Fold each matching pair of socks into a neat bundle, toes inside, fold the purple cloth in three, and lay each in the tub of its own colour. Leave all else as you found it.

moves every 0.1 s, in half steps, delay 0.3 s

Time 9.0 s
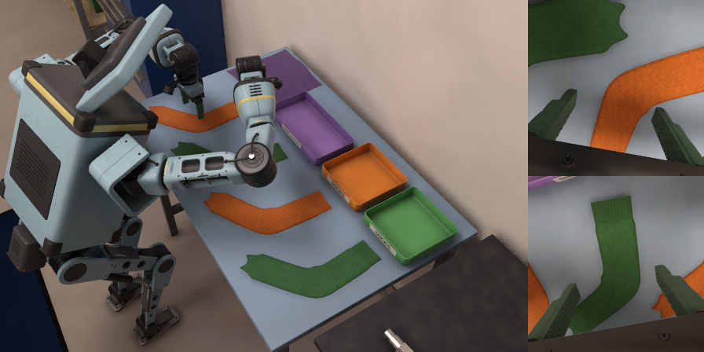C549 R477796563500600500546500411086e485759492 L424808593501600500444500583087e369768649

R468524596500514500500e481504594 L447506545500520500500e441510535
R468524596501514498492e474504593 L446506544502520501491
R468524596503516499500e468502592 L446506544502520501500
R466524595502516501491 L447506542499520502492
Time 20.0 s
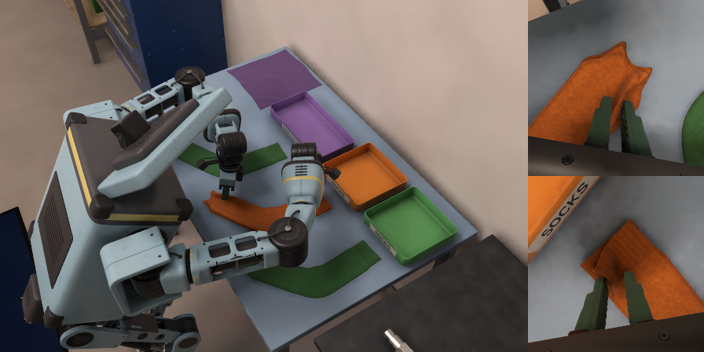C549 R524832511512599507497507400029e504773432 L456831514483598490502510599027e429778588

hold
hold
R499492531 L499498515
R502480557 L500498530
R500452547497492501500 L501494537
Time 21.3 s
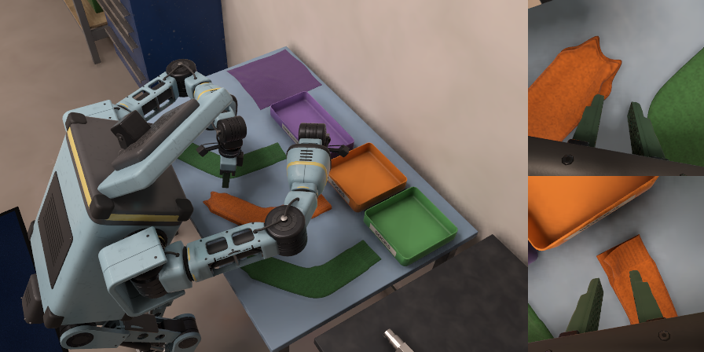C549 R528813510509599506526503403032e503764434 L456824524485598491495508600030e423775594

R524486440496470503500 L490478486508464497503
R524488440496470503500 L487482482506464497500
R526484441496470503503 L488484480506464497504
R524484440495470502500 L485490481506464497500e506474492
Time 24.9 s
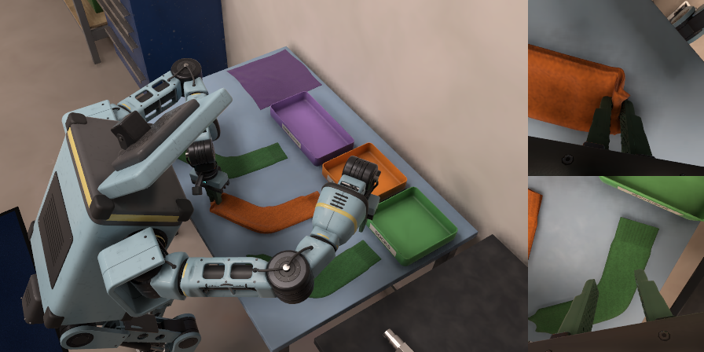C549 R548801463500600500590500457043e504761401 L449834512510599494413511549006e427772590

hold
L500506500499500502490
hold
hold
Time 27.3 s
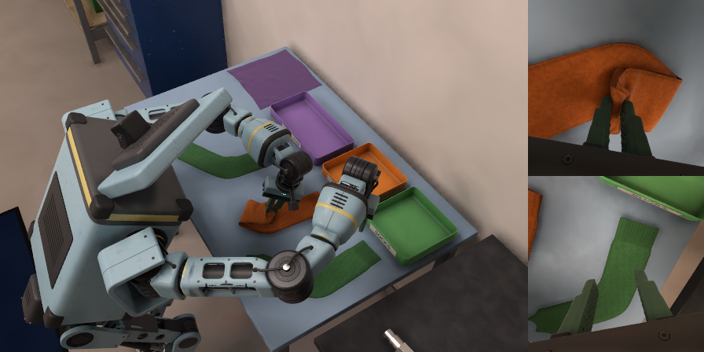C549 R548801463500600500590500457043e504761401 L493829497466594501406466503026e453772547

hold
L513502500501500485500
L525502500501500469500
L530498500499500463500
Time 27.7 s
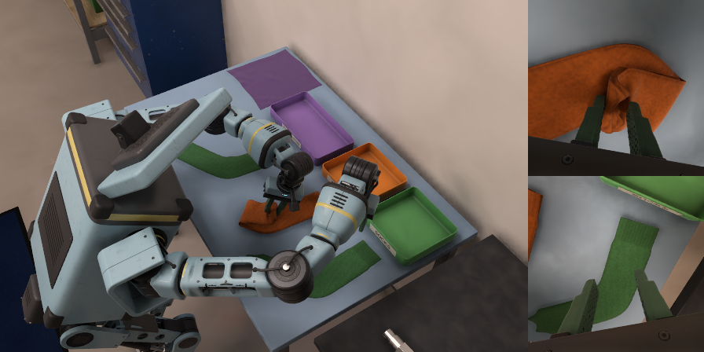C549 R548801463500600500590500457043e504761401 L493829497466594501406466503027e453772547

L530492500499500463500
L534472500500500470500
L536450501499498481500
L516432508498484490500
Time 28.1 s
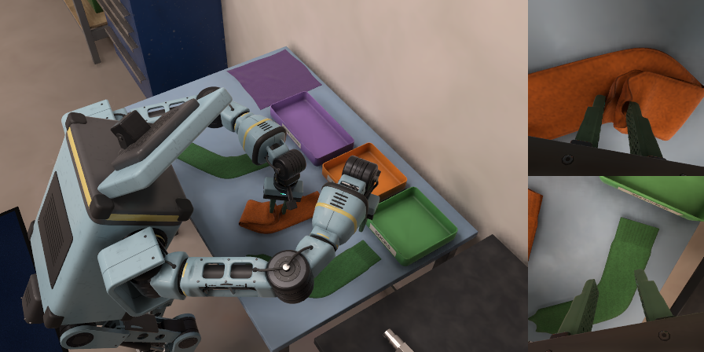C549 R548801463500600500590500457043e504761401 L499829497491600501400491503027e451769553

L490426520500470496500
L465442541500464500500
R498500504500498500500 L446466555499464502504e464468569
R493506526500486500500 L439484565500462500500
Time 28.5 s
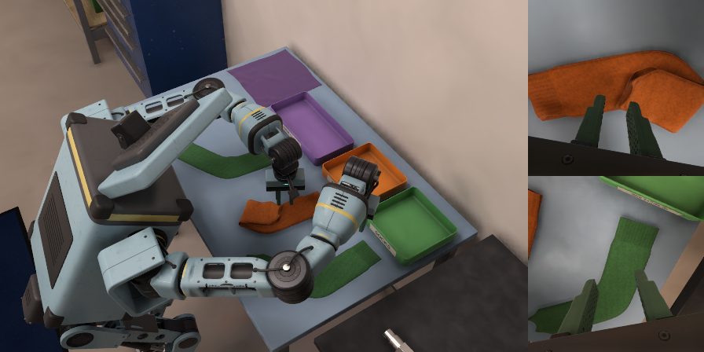C549 R548801463500600500590500457043e504761401 L502815499501600500400501491027e449761556

R485514546500472500500 L436492566500462500503
R481520558500466500500e503500538 L434496567499462502500
R480520560500466500500e505502543 L434496567501462503503
R480516560500466500500e504506545 L434496567501464503500
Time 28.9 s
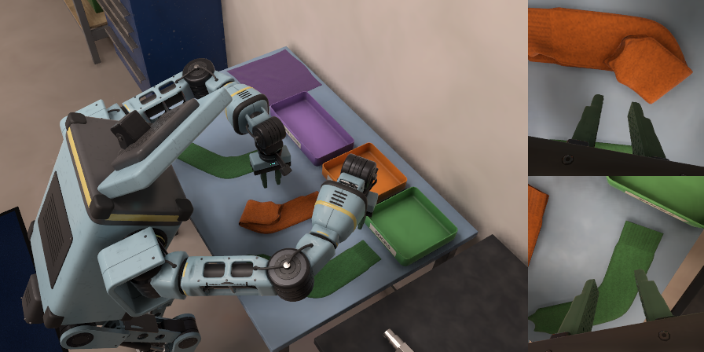C549 R546802468500600500594500467043e505761404 L489810512501600500407501463032e440756573

R481518558500466500500e503508547 L434498567499464502500
R483516559500466500500e499506545 L436496566500462500500
R482518561500464500500e499510549 L436496566502462501505
R480518560500464500500e497510548 L437496564501464503500
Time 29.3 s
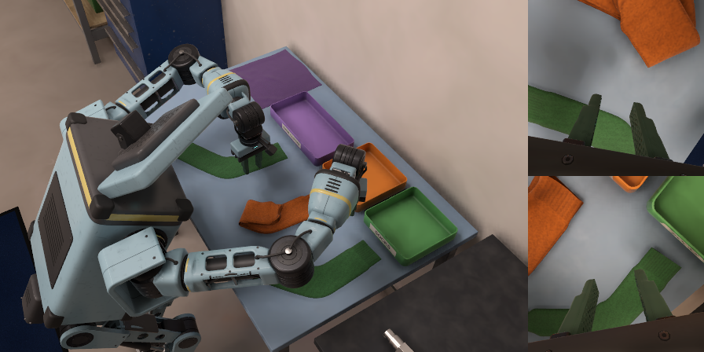C549 R542806481500600500600500492043e505762414 L475809527501600500421500439035e426754588

R481520558500466500500e495506549 L439496561499466502500e423500548
R483516559501466498500 L447496554500470500500e430496538
R480518560500466500500 L459498544500476500500
R480520555500468500500 L476502524501486503500
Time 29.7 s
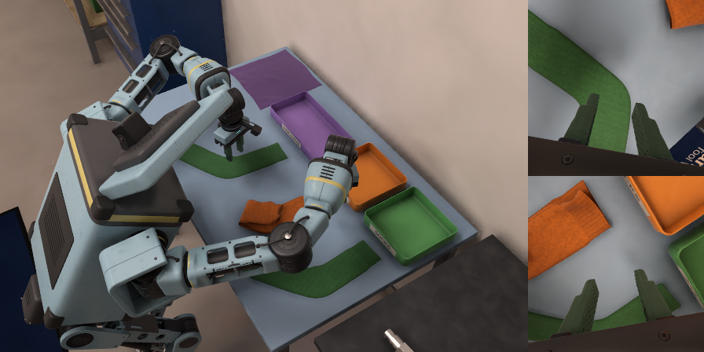C549 R538810494500600500598500519043e505764425 L461808541500600500441500419040e410755600

R486516549500472500500 L494498508
R493510526500484500500 L500498500
R498502508500494500500
hold
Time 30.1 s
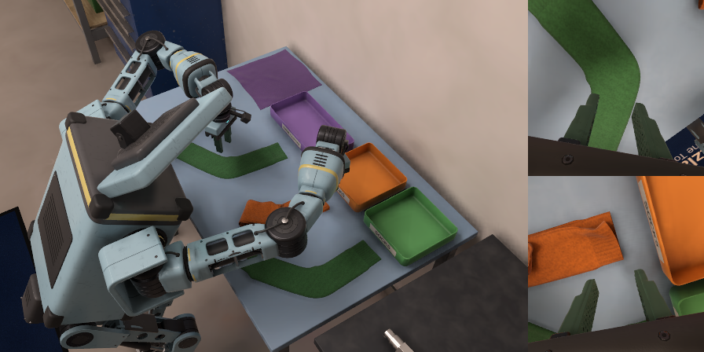C549 R534814506500600500591500542043e502766436 L456808548500600500451500413040e402755604

hold
R494524508498500504500
R487550516495500509496
R485564519494500512500
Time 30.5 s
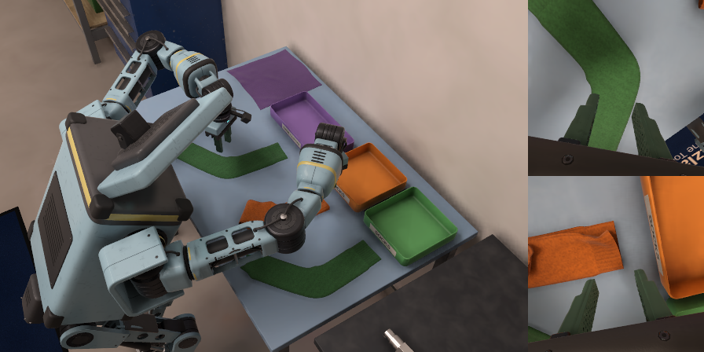C549 R534814507500600500589501545043e502766437 L456808547500600500451500413040e402755604

R487564516494500512500
R491558509495500509500
R495548504
R499536502499502502500
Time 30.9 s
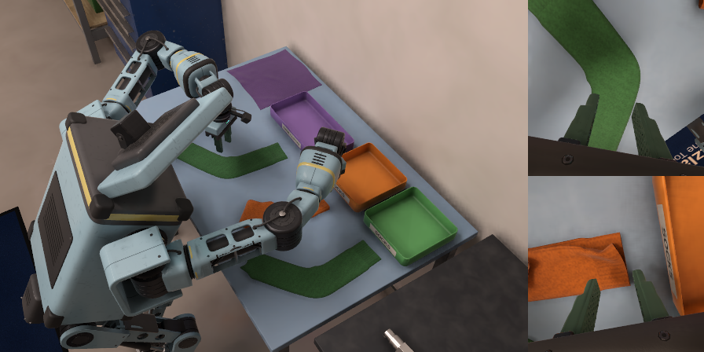C549 R531827511491600496589510545039e500773445 L456808548500600500451500413040e402755604

R500528500
R500514500
R500506500
hold
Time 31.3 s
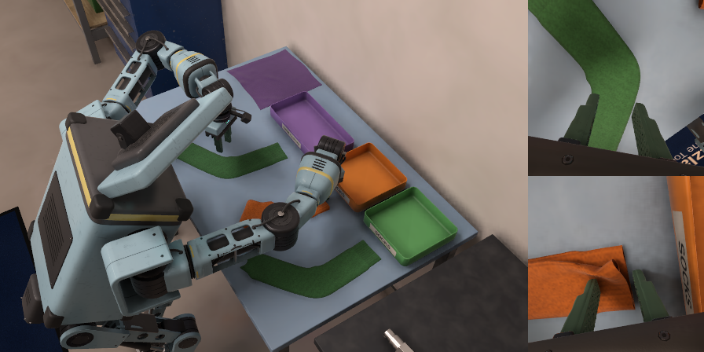C549 R530835511489599494589512544039e499778447 L456808548500600500451500413040e402755604

hold
R496506498500500500491
R491506495500500500481
R488506494e506496488
R491504495499498502490
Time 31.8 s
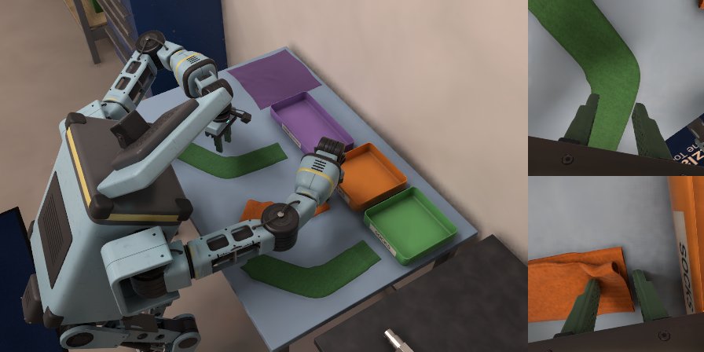C549 R530835511490599495589512544039e499778447 L455808547500600500451500413040e402755604

R491504495
R492506494500500500495
R489506494500500500495
R491506495
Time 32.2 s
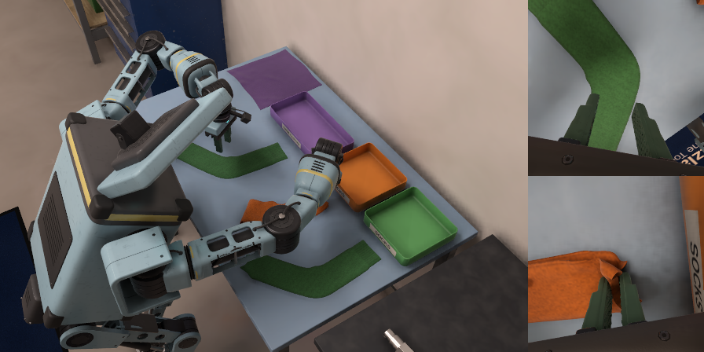C549 R528835510489599495589512545010e500777444 L455808547500600500451500413040e402755604

R493506496
hold
R499506497500500500490
hold
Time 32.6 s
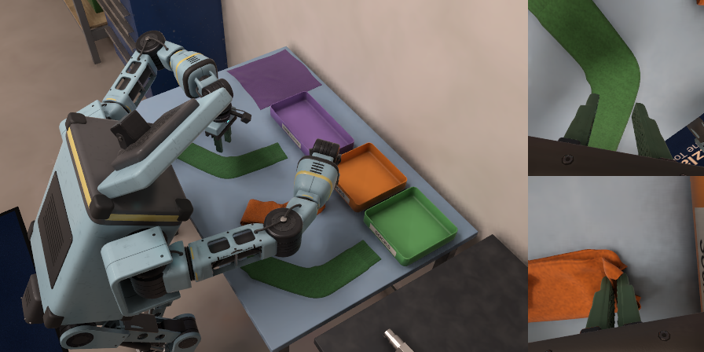C549 R526835509489599495589512545005e501777442 L456808548500600500451500413040e402755604

hold
R488478494499508493500
R475450487499514484500
R468432483502516479500
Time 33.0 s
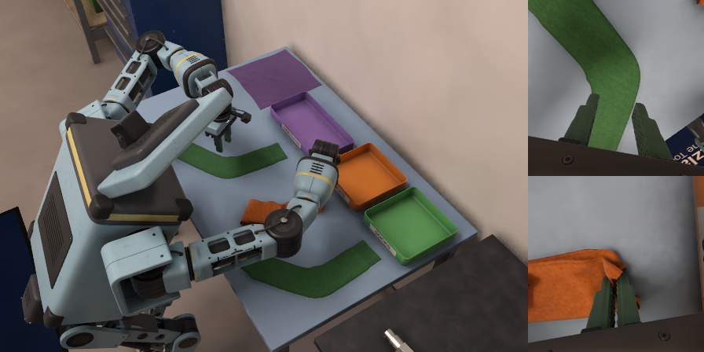C549 R526835509489599495589512545005e501777442 L455808548500600500451500413040e402755604

R460434481502516479500e510452455
R450440479502518479500
R441450474501518480500
R435460473504516479500
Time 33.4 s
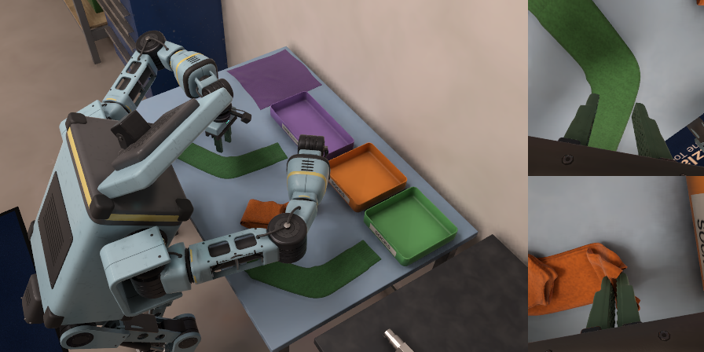C549 R519823506504600496594498534005e504769432 L456808547500600500451500413040e402755604

R432470476504516479500
R425486479504518479500
R425502484504518479500e496482507
R427522493507516479500e493488526
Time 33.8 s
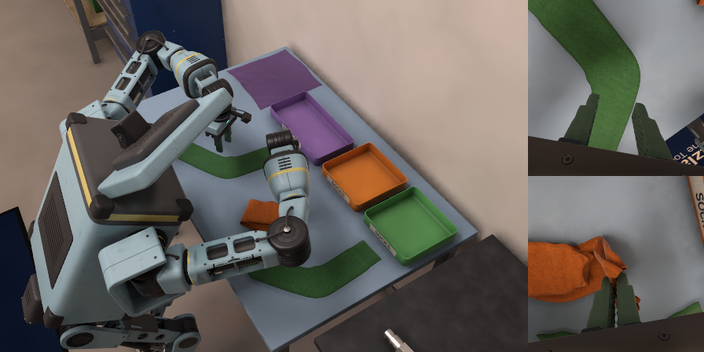C549 R505814500520598497596481522005e504762425 L456808547500600500451500413040e402755604

R431538502508516480500
R438546506507516481500
R446544508507514483500
R455540508506512485500
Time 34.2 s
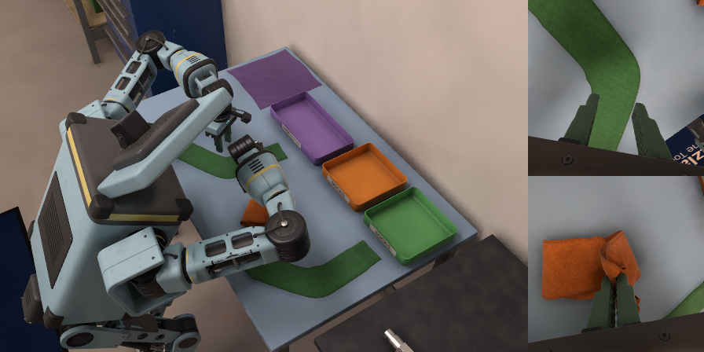C549 R491817498534594498594467510005e504760427 L456808547500600500451500413040e402755604

R465530507506510488521
R480516503
hold
R500500500500500500500
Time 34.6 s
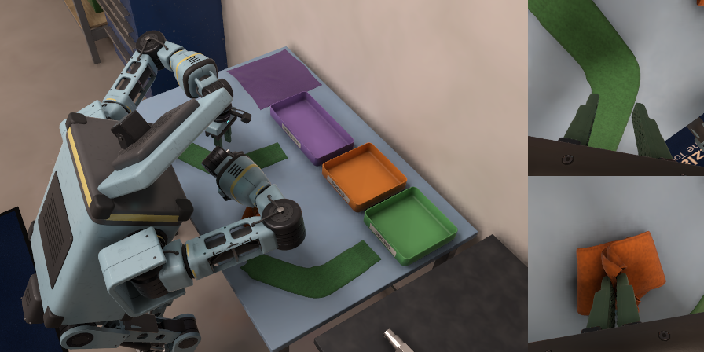C549 R479826500546589499589454498008e501764441 L456808548500600500451500413040e402755604

hold
hold
R493502501499500515500
R484504501500500530500 L500502500
R481504501501500537500 L503502499
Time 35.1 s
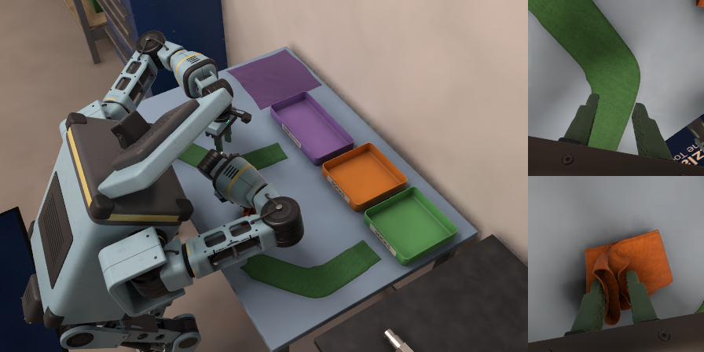C549 R479827500547588499588453498026e501765441 L456808548500600500451500413040e402755604

R479504501501500537500 L503502499500498500500
R479502501501500537500
R479496501502500535500
R473482500500500530500e504504484 L503502499500498500500
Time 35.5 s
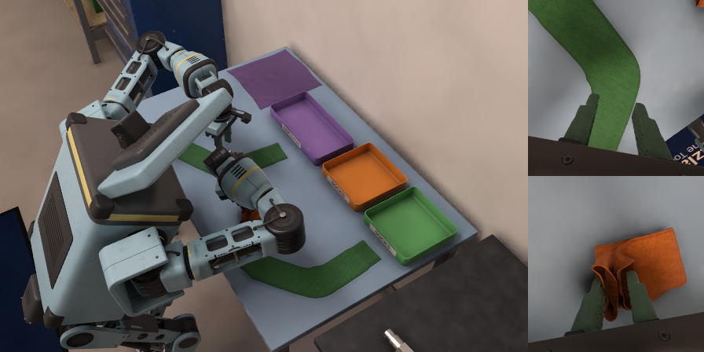C549 R475827500527596499596473497026e503769436 L456808547500600500451500413040e403755603

R470466500500498522500 L504502497
R482448504499486511500 L504502497500498500500
R503440506499472502500 L504504500500496500500
R528450510500466500500 L504504500
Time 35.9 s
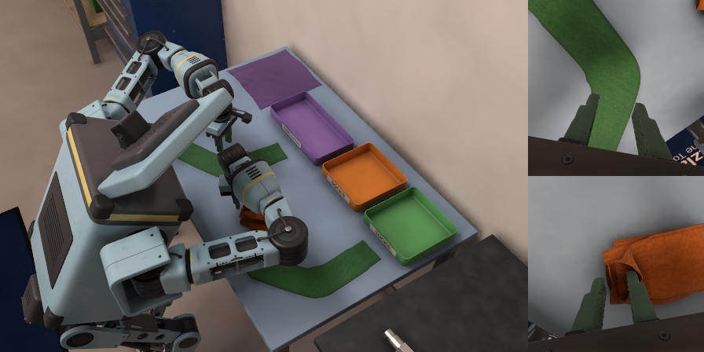C549 R470825500503600500600497497026e504771432 L456809547500600500452500412040e403755603

R548468516500464500503 L505504498500498500500
R560484520500464500500 L505502498500496500500
R565494523500464500500 L505502498
R565498523498464499500 L505504498498496499500
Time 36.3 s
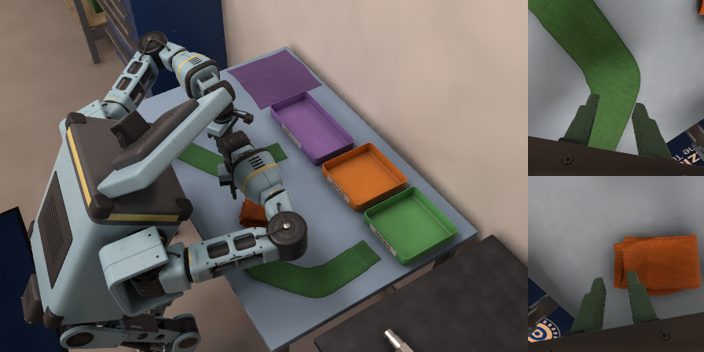C549 R473814502500600500598500518026e504767432 L457809547500600500454500411040e404755603

R563498522498464499504
R563500522501464498500 L503502499500498500500
R565500523501464498500e497496510 L505504498500496500500
R565500523501464498500e496496516 L505504498500496500500
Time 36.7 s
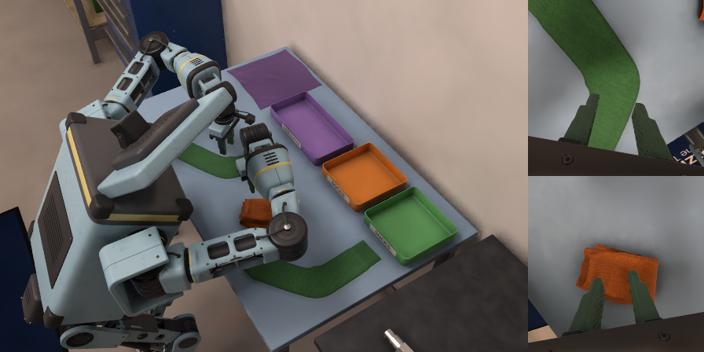C549 R486812507499600499590501544033e503768433 L458810547500600500457500410040e405755603

R565500523501464498504e495496518 L504504497
R563500522500464500500 L504502497500498500500
R563498522500464500500 L505502498500496500500
R562500523501464498500 L504504500500496500500
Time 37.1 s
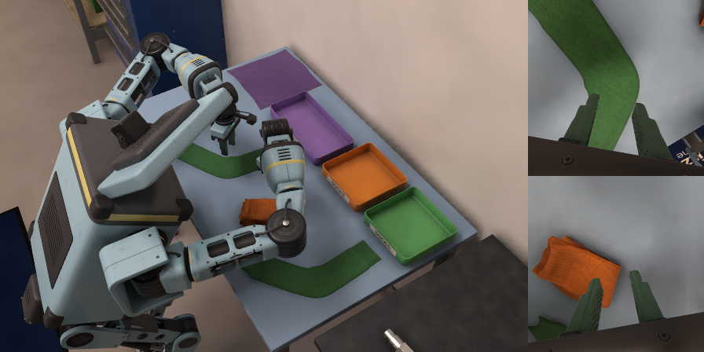C549 R501812512500600500574500567037e503767436 L459811546500600500459500409040e406756602

R563500522499464497504 L503504499500496500500
R559500522498466499500 L503504499
R551500520501470498500 L503502499500498500500
R530500511501482498500
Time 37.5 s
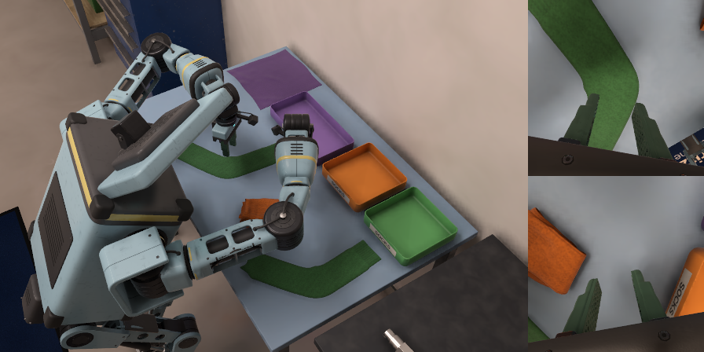C549 R513812516499600500556500583037e501767441 L460811546500600500461500408040e406756602

R510500503
L500500500
hold
B500500501
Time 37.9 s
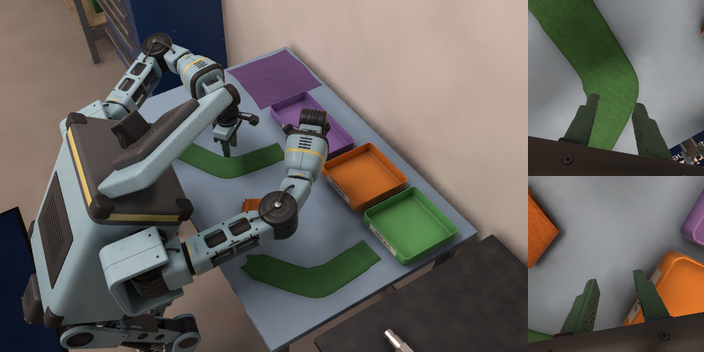C549 R523812520499600500538500593041e498767448 L461812546500600500462500407040e407756602

B500502510
B501505525
L499500502 B502507542
B502509555
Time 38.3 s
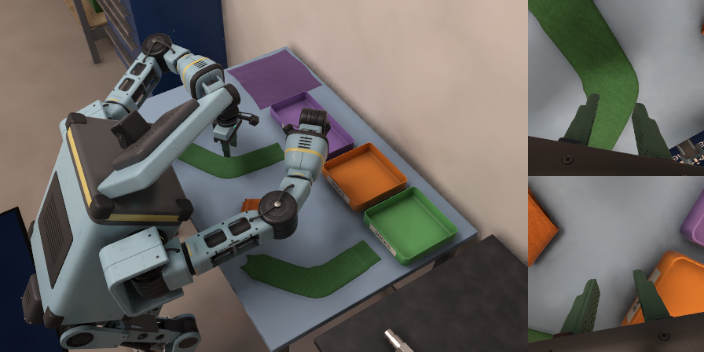C549 R523812521500600500537500593041e498767450 L460812546500600500463500407040e405756602

B501510563
B501511564
B502510559
B502508549
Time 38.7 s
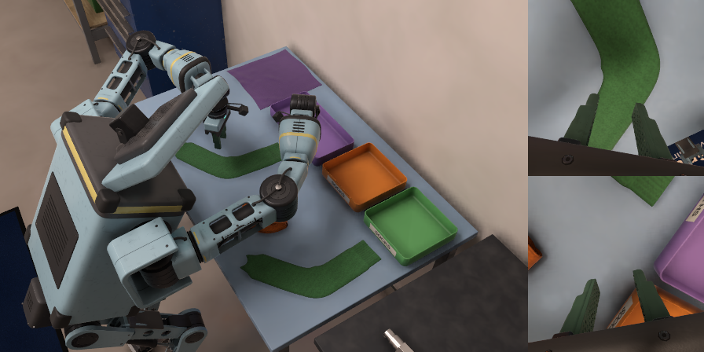C549 R515812539500600500527500596041e498767465 L450812557500600500473500404040e390756607

B501506534
B500503517
hold
hold
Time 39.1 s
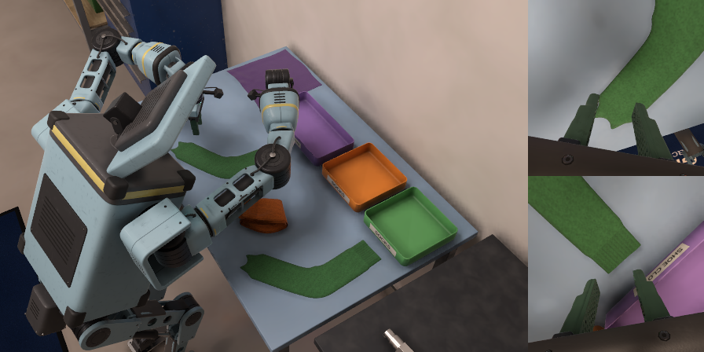C549 R497812569500600500508500600041e494767494 L429812574500600500492500400040e359756611

hold
hold
hold
hold
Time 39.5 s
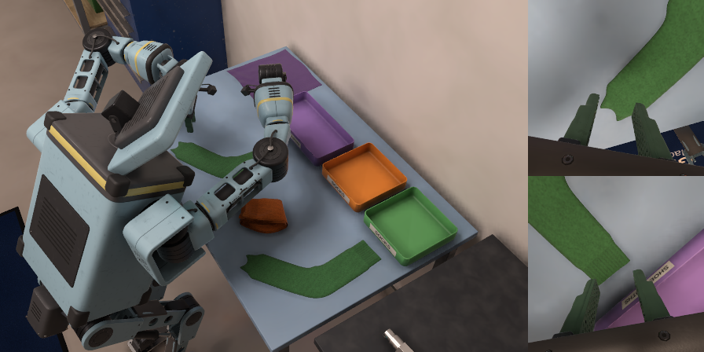C549 R495812570500600500506500600041e494767494 L427812575500600500494500400040e358756611

hold
R491528500497500501500 L495528502497500501500
R482556500496500500500 L489556503496500500500
R481572501493500501500 L489570503493500501500
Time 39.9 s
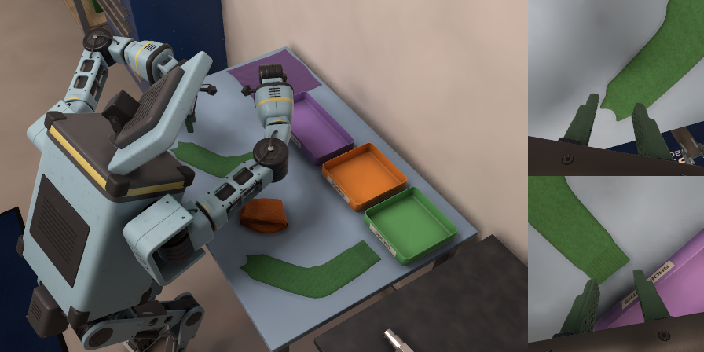C549 R495812571500600500506500600041e494767494 L427812575500600500494500400040e358756611

R484572501493500501500 L490570502493500501500
R489566499496500500500 L493564501496500500500
R494554499 L497554501e499522502
R496542500 L500540500e504512500
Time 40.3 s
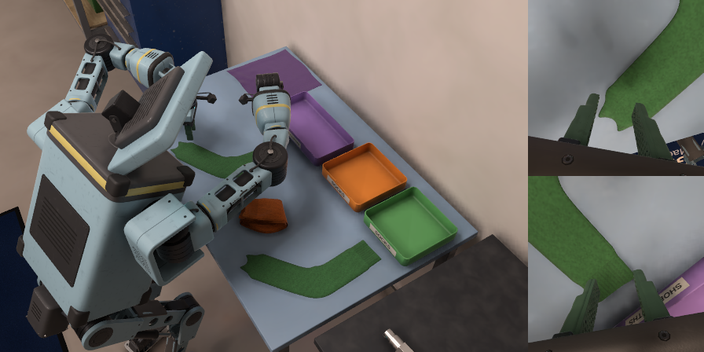C549 R491826571499600495506505600041e492775496 L425826575499600495494495400040e356764612

R500530500 L500530500
R500518500 L498516499
hold
hold
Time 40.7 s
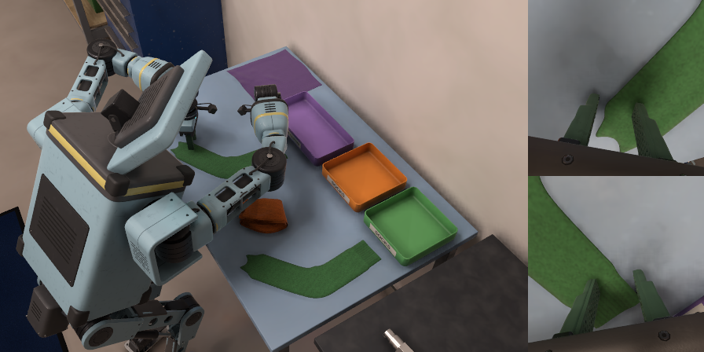C549 R490836570500600495506505600040e492780496 L425835575499600494494494400040e356768613

R500506496497500501490 L500506496497500501491
R500506491497500501480 L500506491497500501480
R499506488 L498506486
R500506487500500500490 L499506488500500500490
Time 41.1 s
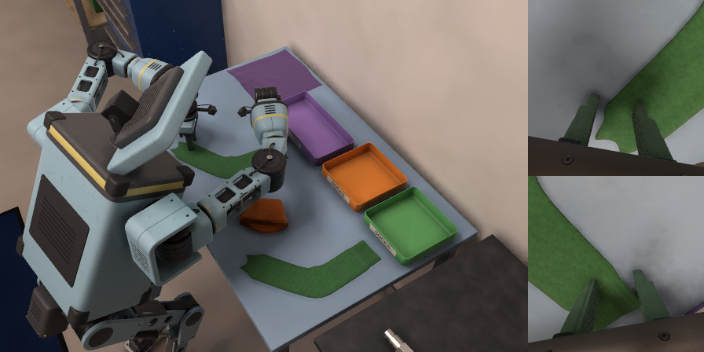C549 R490836570500600495506505600037e492780496 L425835575500600495494495400035e356768613

R501506489500500500490 L498506490
R501506489500500500494 L497506492500500500495
R499506488500500500495 L499506488499500502495
R501508489 L499508488
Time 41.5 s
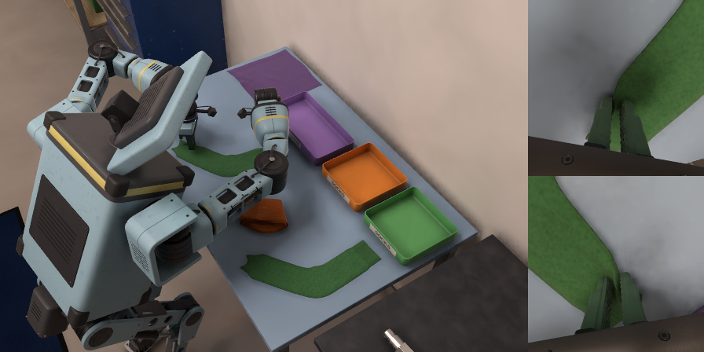C549 R490836568500600494506506600010e494780494 L424835573500600494494494400011e357768613

hold
R500508496
hold
hold
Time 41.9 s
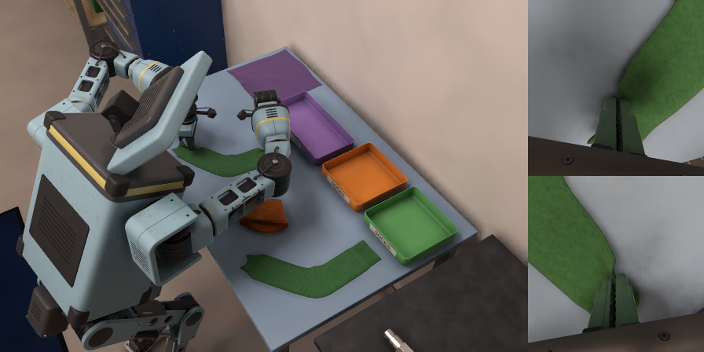C549 R490835566500600495506505600003e496780492 L424835571500600494494494400003e358768612

R501486489501500498500e513484489 L498478486498500504500
R501462480504500497500 L498446474495500506500
R501440476509500496500 L502420465495500506500
R500432473509500496500 L503410463494500508500e524448488
R501430471509496496500 L506406463493498510500
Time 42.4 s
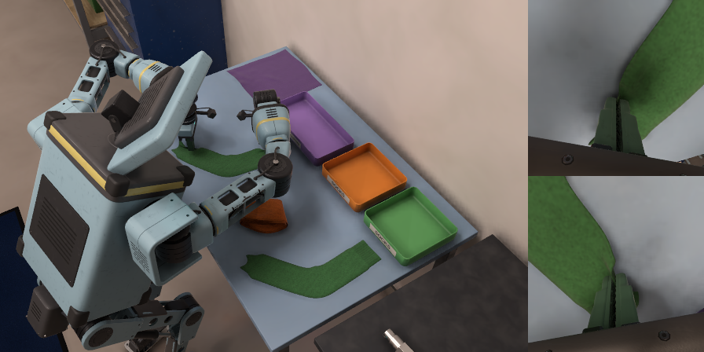C549 R490834565501600495506504600003e498777490 L424831569498600493494493400003e359766612

R503432472510492494500 L507406461493494510500
R503432472508486493500 L512412455494488511500
R506432471507482495500e517462468 L518418448496480512500
R510432472505478494500e515464467 L528428438496478512500
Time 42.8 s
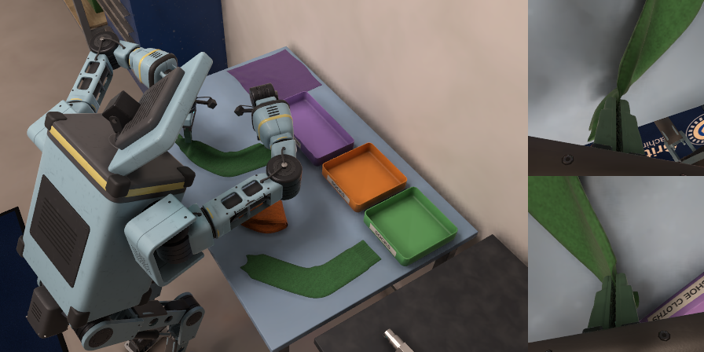C549 R490819559505600503504497600003e504771481 L425812561493599488496488401003e365755609

R514434469505476494500e513466466 L537442429497478510500e565454462
R523438469502476496500 L545458422500478509500e571456456
R534442470499478497500 L550474418502478505500e572460448
R544454471496478498500 L551484416503478504500
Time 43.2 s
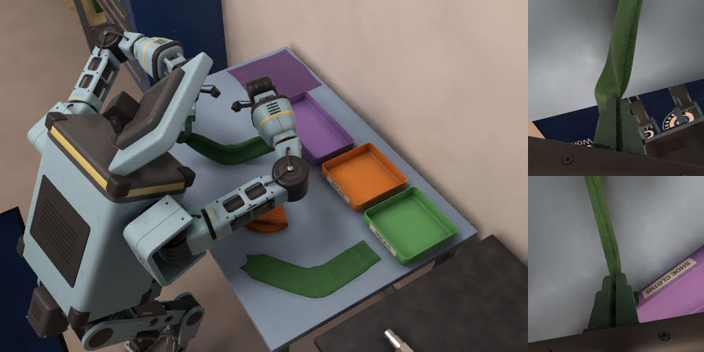C549 R492804553509599510489491599003e508763473 L430795549486598484511485402003e377745602

R551456475496478498500 L551484419503478504500
R554468479496480498500 L550486422503478504500
R552476482497482496500 L546490429504480502500
R547482484499484497500 L538492441502484501500
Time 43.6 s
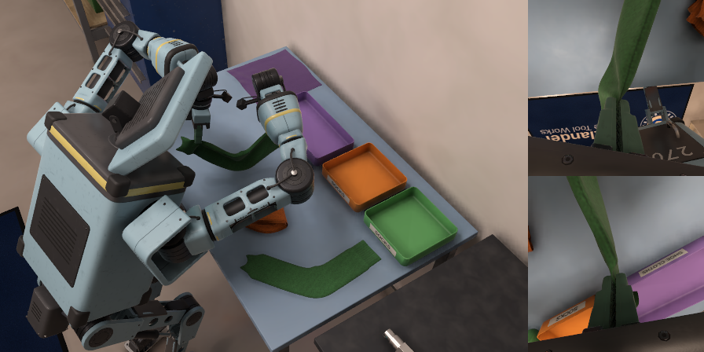C549 R500792546509599511472492596003e510758467 L440789531485597483528488405003e393738590

R538488488498486499500 L529492452500488500500
R523494494 L517496473500494500500
hold
R500500500501500498500
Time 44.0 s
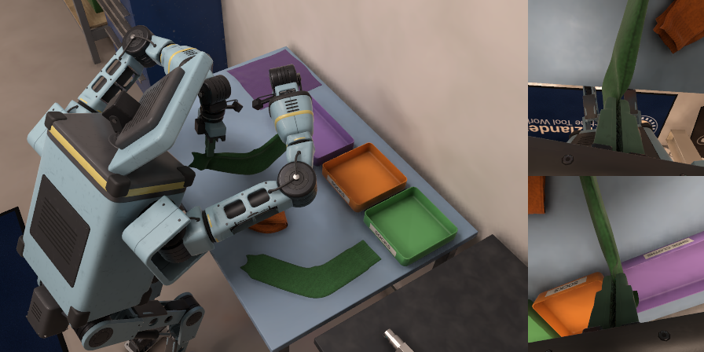C549 R511787542509599511459494591003e511757464 L449786516485597483541491409003e403735578

hold
hold
hold
B500498499
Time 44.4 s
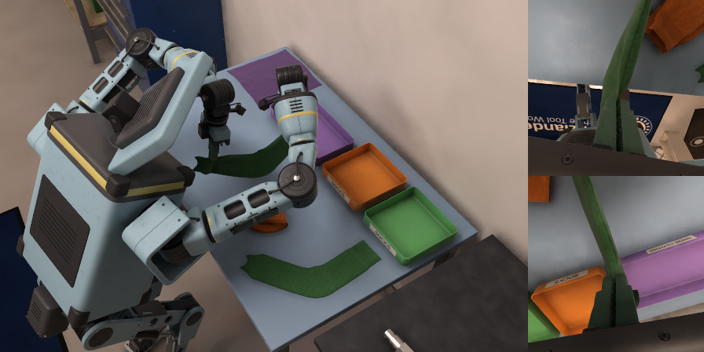C549 R513786542509599511457494590003e511757463 L451786514485597483543491410003e404734578

B500495496
B499491493
B499486490
R501500498 B499481487
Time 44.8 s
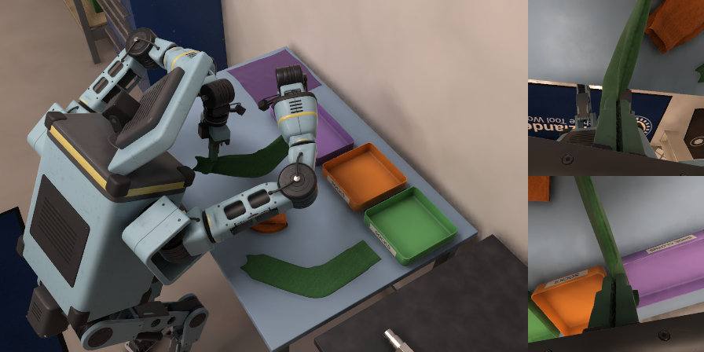C549 R513786541509599511458494590003e511757462 L451786513485597483542491410003e405734577

B499478484
L503500499 B498475482
B498471480
B497468478
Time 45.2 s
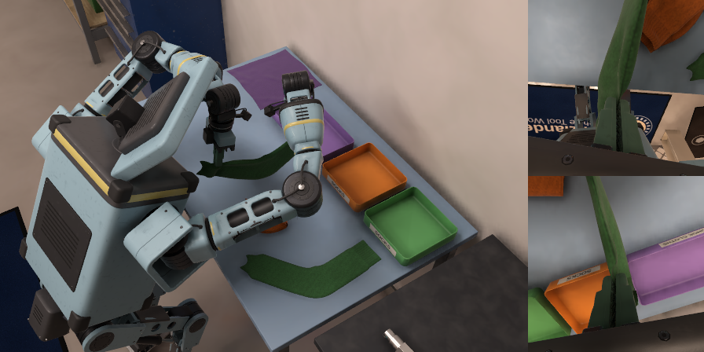C549 R518786533510599510460494592003e514757455 L456786507485597483540491409003e411734572

B497466476
B497465475
B497464474
B497463473
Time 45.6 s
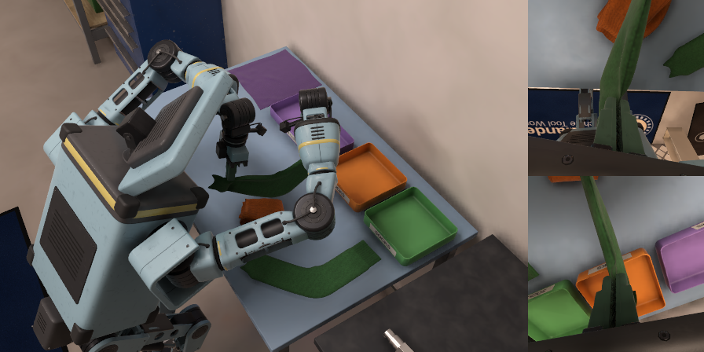C549 R531786511510599510467494594003e522757431 L467786490484597485533491406003e429734556

B498463473
B498464474
B497465475
B497466476
